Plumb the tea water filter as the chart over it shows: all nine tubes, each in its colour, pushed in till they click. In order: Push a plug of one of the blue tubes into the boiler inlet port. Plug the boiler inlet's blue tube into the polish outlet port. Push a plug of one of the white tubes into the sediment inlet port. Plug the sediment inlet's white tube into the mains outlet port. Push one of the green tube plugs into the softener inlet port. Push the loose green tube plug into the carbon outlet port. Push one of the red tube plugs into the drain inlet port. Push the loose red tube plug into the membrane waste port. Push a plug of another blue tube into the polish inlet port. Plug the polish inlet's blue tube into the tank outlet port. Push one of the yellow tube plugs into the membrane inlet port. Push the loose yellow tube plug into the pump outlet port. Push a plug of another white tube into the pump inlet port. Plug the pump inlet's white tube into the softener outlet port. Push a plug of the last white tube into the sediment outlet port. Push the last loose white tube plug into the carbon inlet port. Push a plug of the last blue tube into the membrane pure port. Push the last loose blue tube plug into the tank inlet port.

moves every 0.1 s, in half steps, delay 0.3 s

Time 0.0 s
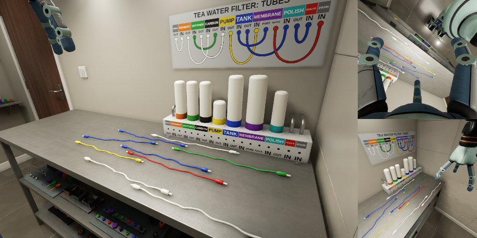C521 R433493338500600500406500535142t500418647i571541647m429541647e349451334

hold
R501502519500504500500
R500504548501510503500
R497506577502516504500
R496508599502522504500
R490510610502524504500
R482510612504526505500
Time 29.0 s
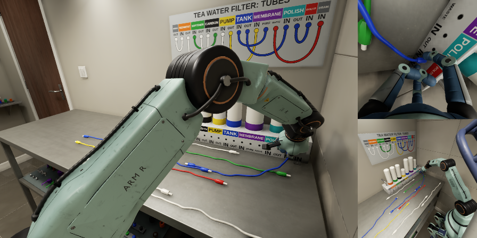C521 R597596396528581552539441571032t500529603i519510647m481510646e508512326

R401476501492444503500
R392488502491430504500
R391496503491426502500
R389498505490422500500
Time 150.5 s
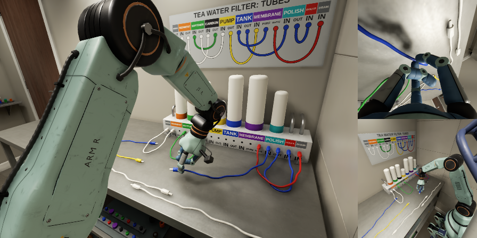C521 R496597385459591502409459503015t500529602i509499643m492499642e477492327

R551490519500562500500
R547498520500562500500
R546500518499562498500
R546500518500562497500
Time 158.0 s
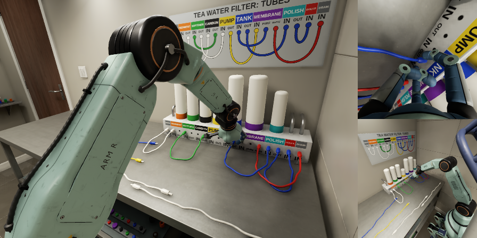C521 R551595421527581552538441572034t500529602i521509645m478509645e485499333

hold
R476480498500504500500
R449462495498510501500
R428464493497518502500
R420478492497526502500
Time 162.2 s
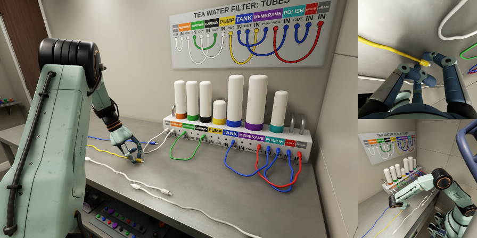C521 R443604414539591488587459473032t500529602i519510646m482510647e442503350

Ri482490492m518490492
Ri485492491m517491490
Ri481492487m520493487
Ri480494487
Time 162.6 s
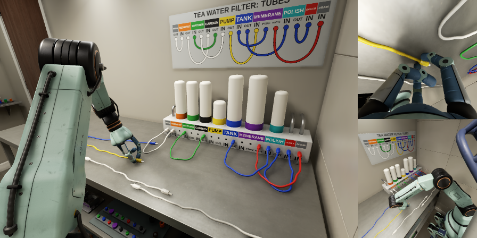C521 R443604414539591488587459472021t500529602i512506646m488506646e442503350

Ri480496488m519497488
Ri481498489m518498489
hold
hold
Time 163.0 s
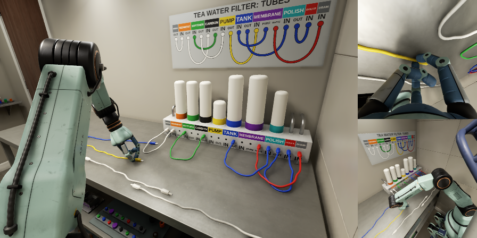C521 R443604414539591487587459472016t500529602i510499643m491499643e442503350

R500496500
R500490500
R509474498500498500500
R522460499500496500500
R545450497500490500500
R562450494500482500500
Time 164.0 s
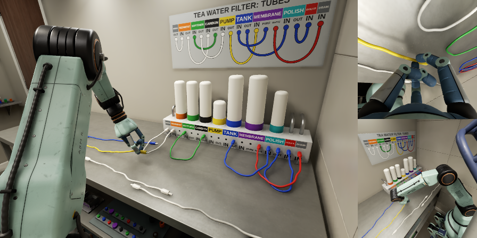C521 R452593413539591491589460479015t500529602i509499643m491499643e446497344

R603500484499458498500
R605500485499458498500
R605500485500458500500
R605498485500458500500
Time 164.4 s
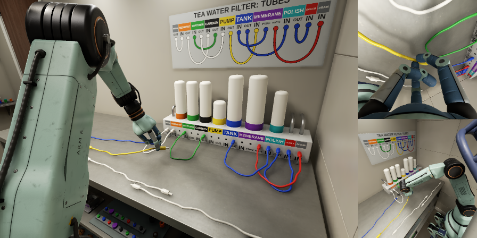C521 R473590411540592502592460505016t500529602i509500643m491499643e455490334

R605498485502456499500
R605500485502456499500
R605498485499458498500
R607500486499458498500
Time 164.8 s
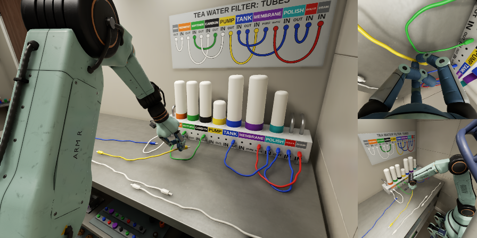C521 R497590408537592514586460533016t500529602i509500643m491499643e461487326

R605500487500458500500
R608500488502458499500
R608502495500458497500
R604506506499462498500
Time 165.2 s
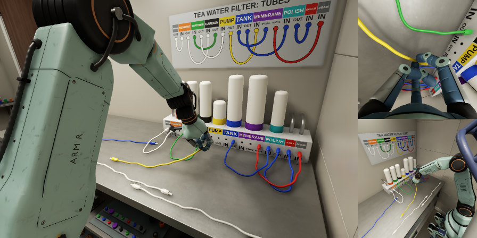C521 R519590405531592526571460558016t500529602i509500643m491499643e468487323

R589512519499470498500
R571516532500478497500
R548514534502488499500
R525512531
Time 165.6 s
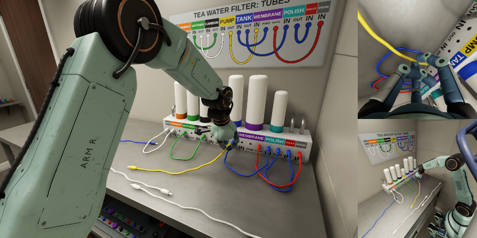C521 R543591404521592534550460577016t500529602i509500643m491499643e479492326

R511506519
R503502508
R501500502
hold
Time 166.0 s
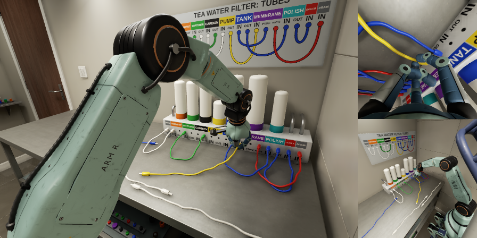C521 R554594411518592536542460581015t500529602i509500643m491499643e488500332

hold
hold
R502502506499498498500
R507504512
R508506511
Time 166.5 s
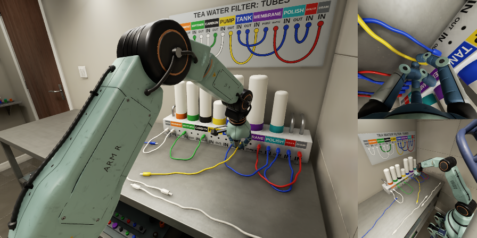C521 R554594412518591536542459581016t500529602i509500643m491499643e488500333

R509506506
R507504502
R506502501
R504502502
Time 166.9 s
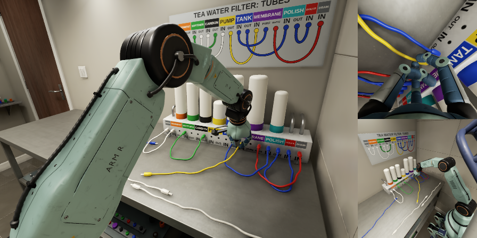C521 R556595414519591536541460582015t500529602i509500643m491499643e489502334

R504502502
R504502505
R503500508
R503498510
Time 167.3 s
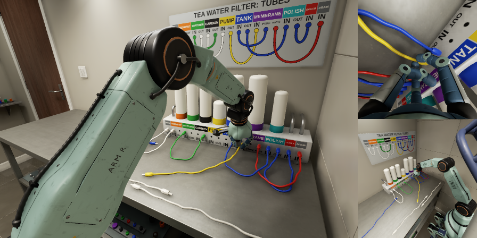C521 R557596415519591536541459582016t500529602i509500643m491499643e490503335

R505498514
R509498516
R509498516
hold
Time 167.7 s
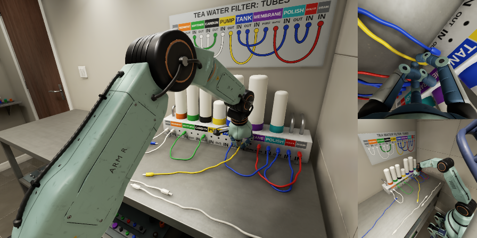C521 R557596416519592536541460582016t500529602i509498642m491498642e491504335

hold
R503500508
hold
hold
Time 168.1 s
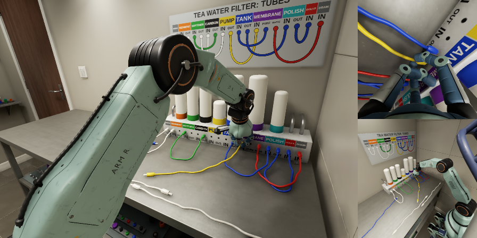C521 R558595417519592536541460582018t500529602i509495641m491494641e492505337

R507500512508500497500
R510500517515502494500
R511500519517502490500i482505492m518505492
R514500522517502490500
R513500525518502491500
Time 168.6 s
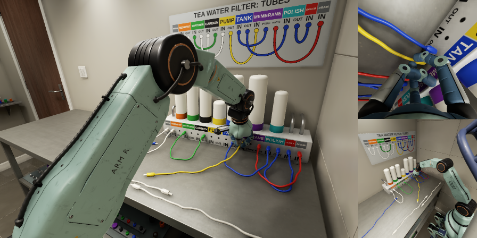C521 R559595418520590538541457580019t500529602i509493640m491492640e492505336

R514500522517502490500
R515498524513502491500
R515500527510502493500
R516500528
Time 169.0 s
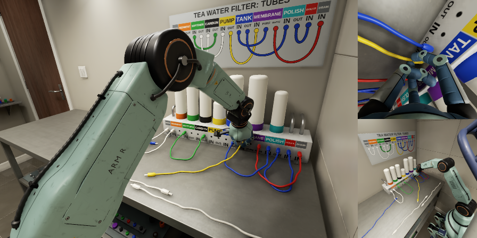C521 R560595420525584548539445574024t500529602i509488638m491487637e491504335

R515500527
R515500527
hold
hold
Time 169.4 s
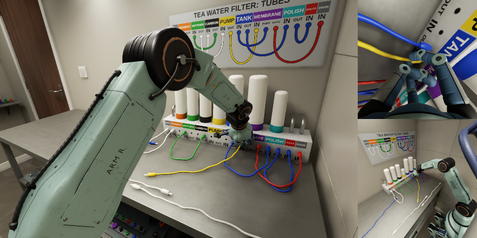C521 R561595421528581551538441571029t500529602i510483635m491483635e490503335

R508502514
R502502503
R496502495502500499500
R493502490500500500500
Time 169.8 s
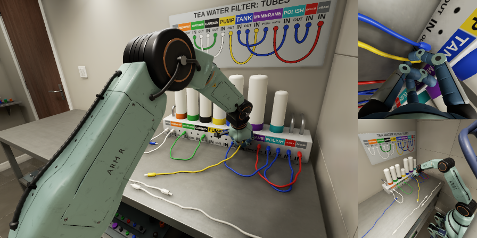C521 R561595422528581551538441571030t500529602i510483635m491482634e491504335

R493500490
R494500492
R495498494500502500500
R496498495
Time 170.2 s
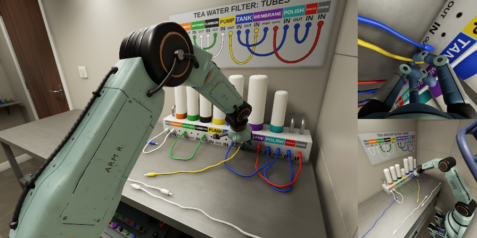C521 R559595419528581551538441572019t500529602i509493640m491492640e489501333

Ri481500489m519500489
Rm520499489
hold
Rm520499488
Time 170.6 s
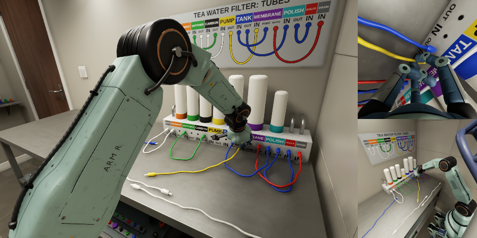C521 R558596418528581551539442572016t500529602i509498642m491497642e488500332

Ri503503500m498503500
Ri510506499m490506499
R499498498
Ri510506499m490506498
Ri507507503m493508503
Ri502506505m498507505
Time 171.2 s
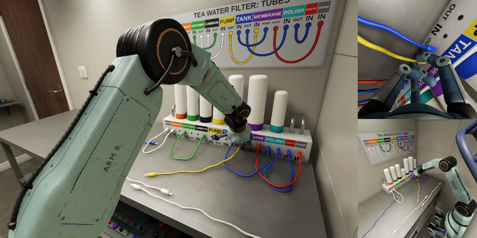C521 R558595417528581551539442571019t500529602i511500641m489499641e488500332

Ri499504505m502504505
Ri497503504m503502504
Rm502501502
hold
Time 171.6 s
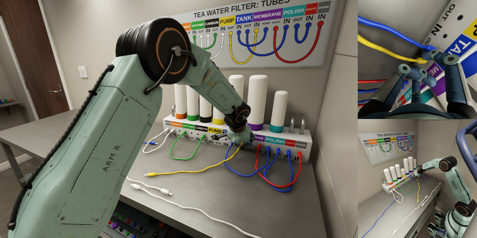C521 R558595417528581551539441571034t500529602i521508643m479508643e488500332

Ri499500500
hold
hold
R480480493500492500500
R457462485498482501500
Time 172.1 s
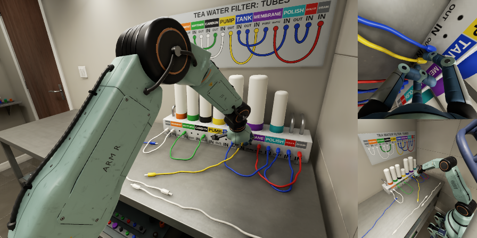C521 R558596417528581551539441571032t500529602i518511647m481510647e488500332

R434464474497462502500
R419476468495442504500
R417488469492432503500
R419496470491428502500
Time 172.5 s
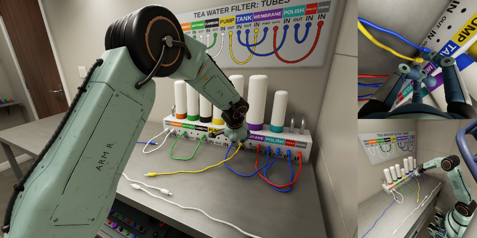C521 R551590415523582553531442575032t500529602i518511647m481510647e485496329

R419500470493426500500
R417500472493424500500
R417500474493424500500
R417500474493424500500
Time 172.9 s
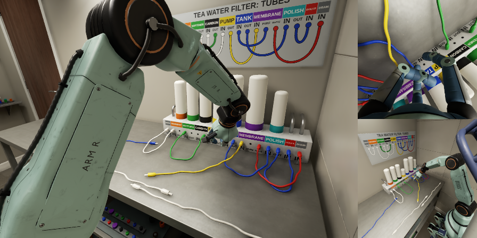C521 R533588408495584553490446584032t500529602i518511647m481510647e481492324

R415500476493424498500
R415500478495426496500
R412500478495426496500
R412500478494424495500
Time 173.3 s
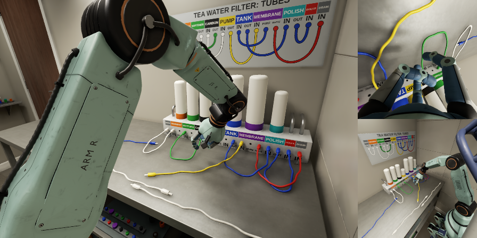C521 R514588402470587539446450568032t500529602i518511647m481510647e480491323

R410500479495424494500
R409500478496426495500
R406504477498430497500
R409510478499438496500
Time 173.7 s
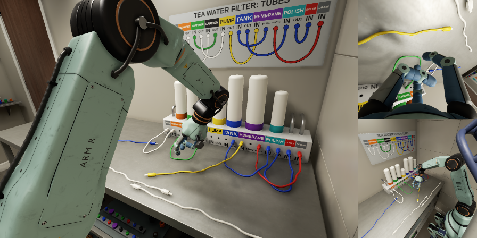C521 R495588396458589515416455530032t500529602i518511647m481510647e476490325

R423518480500458497500
R441522484499478498500
R468514491500492500500
R490506497500498500500
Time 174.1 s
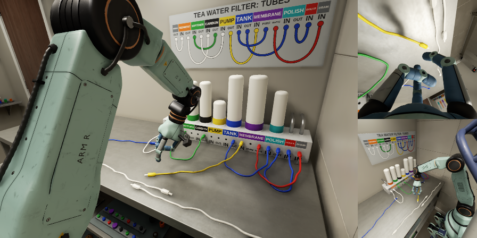C521 R475589391460591494410459486032t500529602i518511647m481510647e469489326

hold
R500500500
hold
hold
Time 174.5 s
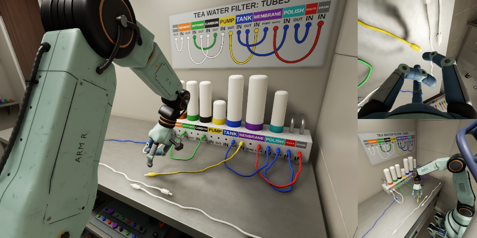C521 R469592389461591491411460481032t500529602i518511647m481510647e467488326

hold
R510520497500496500500
R520538490501494502500
R518544491
R511542494500498500500
R503532498
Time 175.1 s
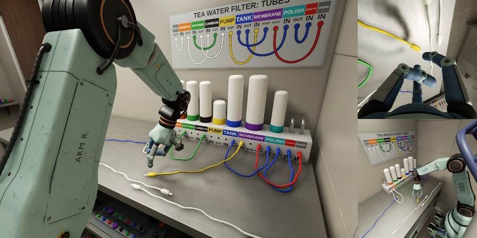C521 R470593388461591491411460480032t500529602i518511647m481510647e467489327

R500522500
R500512500
hold
hold
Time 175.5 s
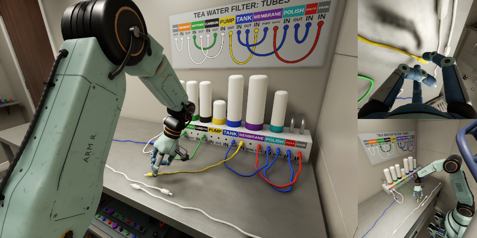C521 R472602387460591490412459478032t500529602i518511647m481510647e470491331

hold
hold
Ri492495500m509495500
Ri482489491m518490492
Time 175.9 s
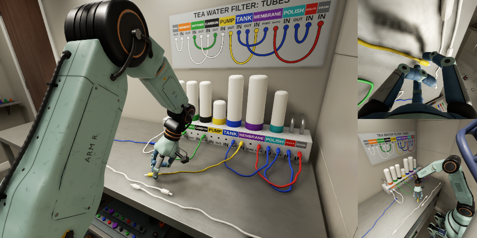C521 R472604387460591490412459478032t500529602i518511647m481510647e470492331

Ri481489490m518490491
Ri484491490m516491490
Ri480491485m520493486
Ri478494485m523496485
Ri479497486m522498486
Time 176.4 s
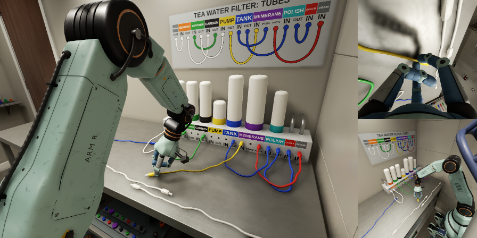C521 R472604387460591490412459478016t500529602i509502644m490502643e470492331

Ri479498488m521500488
hold
hold
R500498500
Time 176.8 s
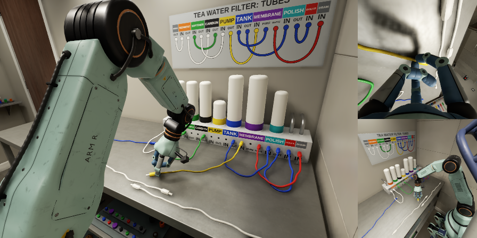C521 R472604387460591490412459478015t500529602i509499642m491499642e470492331

R501490502
R509474506500502500500
R517460510500506500500
R535450517500522500500
R549448523500540500500
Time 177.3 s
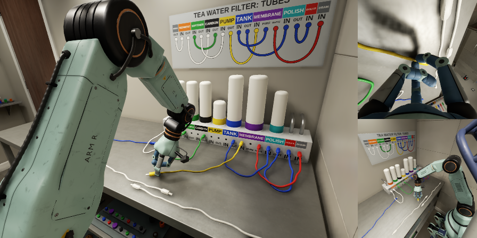C521 R473603387460591490411459478015t500529602i509500643m491499642e470492331

R555462524500554500500
R554480522500560500500
R553490521499564498500
R550496520499564498500
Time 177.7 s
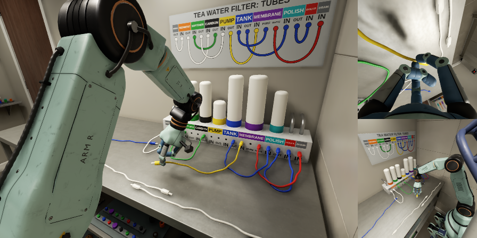C521 R480593391459591497409459493015t500529602i509500643m491499642e471490328

R547500520502564499500
R547502520502564499500
R544500520500562500500
R544500522499562498500
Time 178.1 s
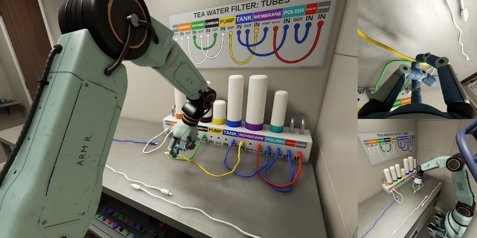C521 R491590396462591515416460535015t500529602i509500643m492499642e473489325

R544500522499564498500
R544500522499564498500
R545498524502564499500
R543498525502564499500
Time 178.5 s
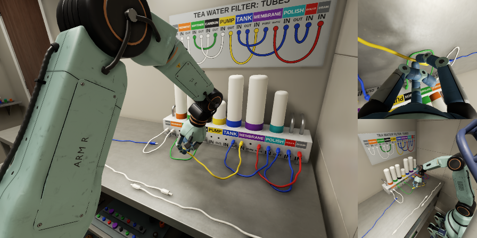C521 R501590402474592530441460570015t500529602i509500643m492499642e473488323

R542500526499566498500
R541502529499564498500
R547504537500564500500
R552506544500564500500
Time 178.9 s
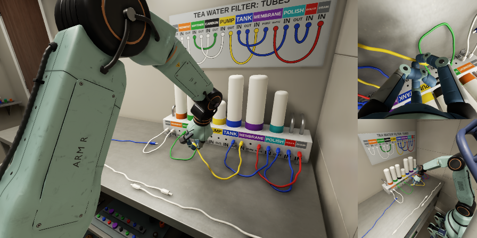C521 R512590407491592539481460590015t500529602i509500643m492500642e473488323

R551512552500552500500
R546516556502538499500
R536516548502524499500
R523512535
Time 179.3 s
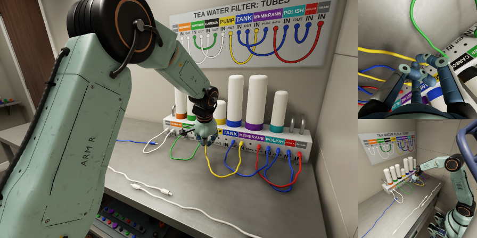C521 R522591415510592537525461589015t500529602i509500643m492500642e475491328

R511506519500502500500
hold
hold
R500500500
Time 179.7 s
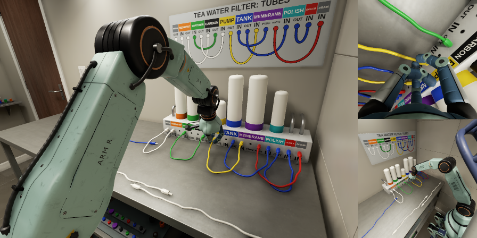C521 R530594425517592535541461582015t500529602i509500643m492500642e479498336

hold
hold
hold
R506502501499502498500
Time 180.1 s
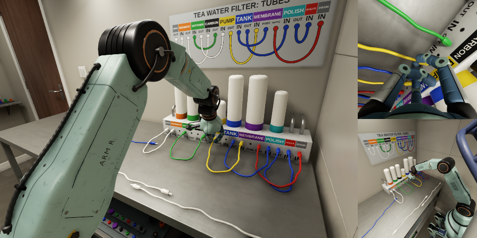C521 R531594426517592535541461582015t500529602i509500643m492500642e479499337

R510506503497502500500
R509506506
R508504504
R507504502
R507504502
